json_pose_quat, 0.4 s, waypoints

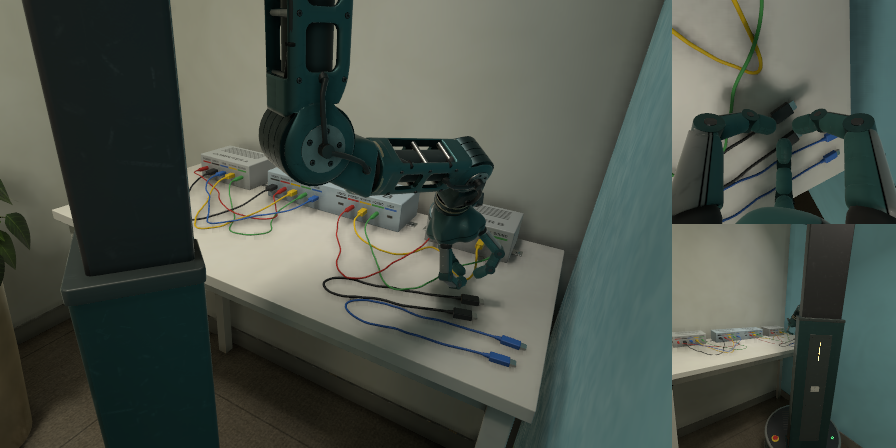R 403 40 47, 29 -21 -93, -13 -98 18, 22, tips 0 -19 136, 17 10 136, -17 10 136. Base. Camera -100 -453 454, 39 82 -43, 91 -40 5
{"arm": {"position": [0.403, 0.040, 0.047], "rotation": [0.100, 0.982, -0.050, 0.153], "gripper": 0.022, "thumb": [0.000, -0.019, 0.136], "index": [0.017, 0.010, 0.136], "middle": [-0.017, 0.010, 0.136]}, "base": [0.000, 0.000, 0.000]}

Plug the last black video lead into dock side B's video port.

{"arm": {"position": [0.401, 0.039, 0.004], "thumb": [0.000, -0.018, 0.136], "index": [0.016, 0.009, 0.136], "middle": [-0.016, 0.009, 0.136]}}
